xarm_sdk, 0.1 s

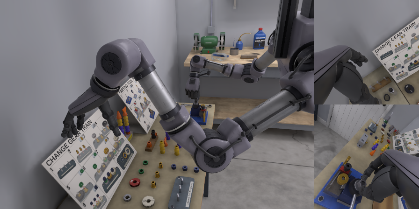R 453 -418 118, 0 0 -100, 6 100 0, 4, tips 15 33 124, 22 60 125, 5 45 63, -12 43 56, -28 40 51. L 593 425 437, 0 0 -100, -100 0 0, 96, tips 15 12 123, 26 -105 124, 5 -106 125, -16 -106 122, -40 -102 103. Base. Camera 272 868 759, 28 -85 -45, -96 -27 -8
right.set_servo_cartesian([453.1, -418.3, 117.5, 180.0, 0.0, 176.3])
right.set_gripper_position(34)
right.move_thumb(15.5, 33.5, 124.3)
right.move_index(21.6, 59.8, 125.1)
right.move_middle(5.0, 44.9, 62.9)
right.move_ring(-11.8, 43.2, 56.1)
right.move_little(-27.8, 40.4, 50.9)
left.set_servo_cartesian([593.1, 424.8, 436.9, -180.0, 0.0, -90.0])
left.set_gripper_position(850)
left.move_thumb(15.0, 12.0, 123.1)
left.move_index(25.9, -105.4, 124.4)
left.move_middle(5.0, -106.2, 125.3)
left.move_ring(-16.1, -106.4, 121.7)
left.move_little(-39.7, -102.0, 103.2)
base.move(0.0, 0.0, 0.0)

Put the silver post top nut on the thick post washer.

right.set_servo_cartesian([451.9, -420.4, 117.4, 180.0, -0.1, 148.8])
right.set_gripper_position(0)
right.move_thumb(18.1, 45.1, 121.0)
right.move_index(20.7, 49.8, 121.5)
right.move_ring(-11.7, 43.3, 56.1)
right.move_little(-27.6, 40.5, 50.9)
left.set_servo_cartesian([592.6, 424.6, 436.6, -180.0, 0.0, -90.0])
base.move(0.0, 0.1, 0.0)
